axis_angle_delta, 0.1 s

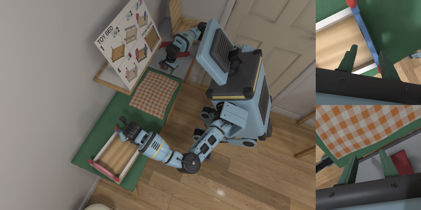R 529 -46 859, 3 -1 -100, 96 -27 3, 44. L 530 532 922, 21 -18 -96, -70 -72 -2, 44. Base. Camera 287 863 1965, 15 -48 -86, -91 -40 6

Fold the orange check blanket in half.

right position: 1.7 1.5 -1.4; rotation: -0.07 -0.30 0.95 9.5
left position: 0.5 -5.3 -1.5; rotation: 0.23 0.16 -0.96 8.8
base: 0.0 0.0 0.0
